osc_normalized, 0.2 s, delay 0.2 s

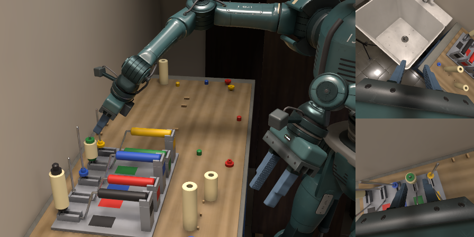R 664 -282 157, 46 -30 -84, -55 -84 0, 39. L 479 298 283, 54 0 -84, 0 -100 -1, 44. Base. Camera 852 896 807, -29 -83 -48, -94 34 -2

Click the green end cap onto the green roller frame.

[-0.297, 0.034, -0.010, 0.001, 0.003, -0.107, 0.29, 0.000, 0.000, 0.000, 0.000, 0.000, 0.000, 0.20, 0.000, 0.000, 0.000]
